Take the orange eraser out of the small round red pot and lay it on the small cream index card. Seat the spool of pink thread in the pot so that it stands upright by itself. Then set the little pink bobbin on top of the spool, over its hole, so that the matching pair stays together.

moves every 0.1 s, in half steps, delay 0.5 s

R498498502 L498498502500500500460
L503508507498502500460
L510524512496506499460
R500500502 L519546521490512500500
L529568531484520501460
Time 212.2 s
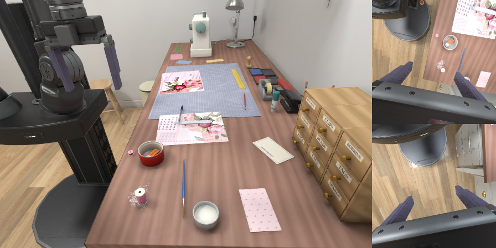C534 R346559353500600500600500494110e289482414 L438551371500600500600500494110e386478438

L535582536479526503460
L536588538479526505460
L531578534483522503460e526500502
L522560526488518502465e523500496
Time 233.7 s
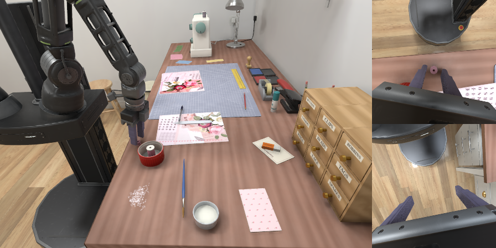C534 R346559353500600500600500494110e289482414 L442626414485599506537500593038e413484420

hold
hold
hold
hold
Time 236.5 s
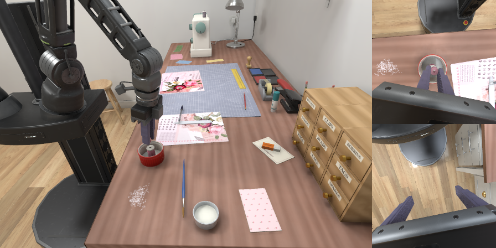C534 R346559353500600500600500494110e289482414 L459611393485599506537500593019e416485421

L498520502
L498522502
L498516502
L498506502498500500515
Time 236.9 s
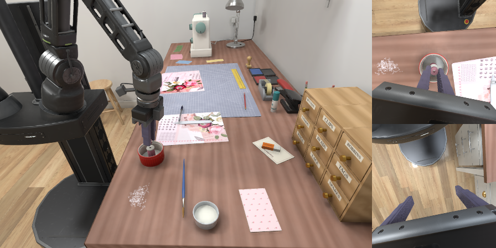C534 R346559353500600500600500494110e289482414 L459611392485599506537500593019e418485422

hold
L498500502
hold
hold
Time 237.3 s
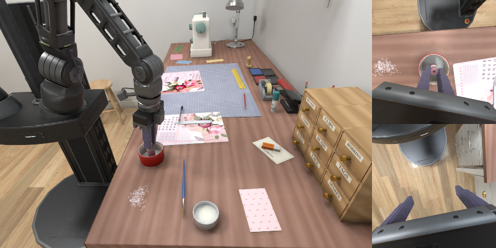C534 R346559353500600500600500494110e289482414 L459615392485599506537500593019e417486415

hold
hold
hold
L500478502500500500540e504494535
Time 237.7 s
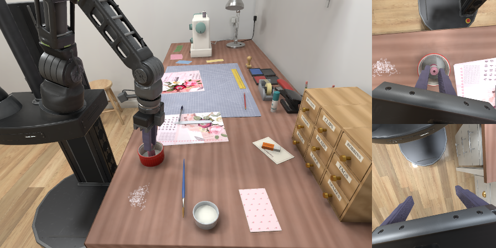C534 R346559353500600500600500494110e289482414 L459616392485599505537501593028e417487414

L496462501502500500540e523494593
L494456501500500502540e541508631
L499450504500500500540e530514612
L503446505500500498540
L500440502500500498540
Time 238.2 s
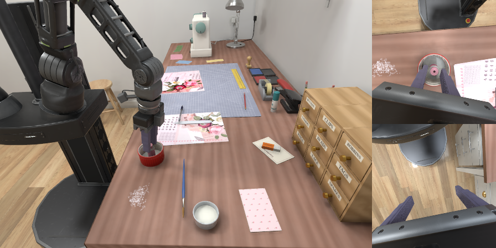C534 R346559353500600500600500494110e289482414 L459616392485599505537501593034e417487414

L498424502500500500540
L498418502502500502540
L498436502502500502532
L496460501
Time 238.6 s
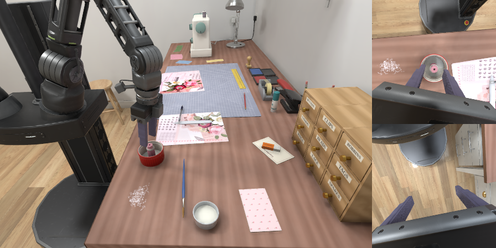C534 R346559353500600500600500494110e289482414 L459607392485599505537501593051e423488437

L496482501
L496494499500500500500
hold
hold
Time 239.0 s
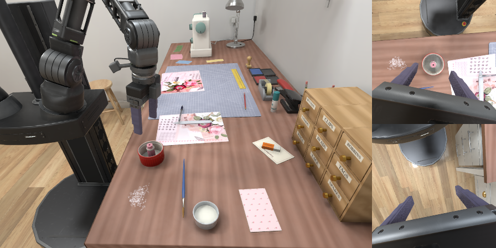C534 R346559353500600500600500494110e289482414 L459591392486599505536500593087e422489450

hold
hold
hold
hold
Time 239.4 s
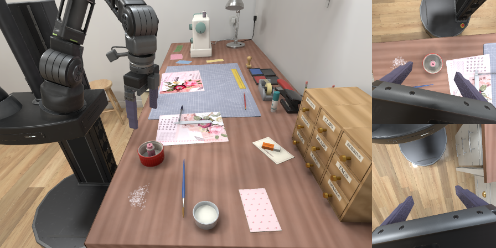C534 R346559353500600500600500494110e289482414 L459586392486599506536500593110e422490453

hold
hold
hold
hold
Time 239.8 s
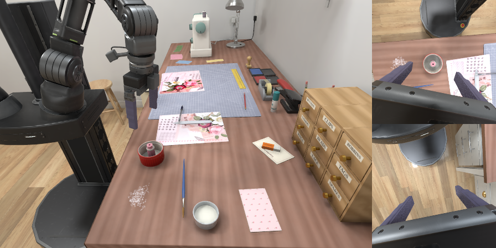C534 R346559353500600500600500494110e289482414 L459586392486599506536500593110e422490453

hold
hold
hold
hold
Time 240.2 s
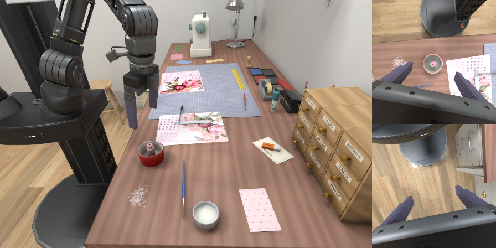C534 R346559353500600500600500494110e289482414 L459586392485599506536500593110e422490453

done
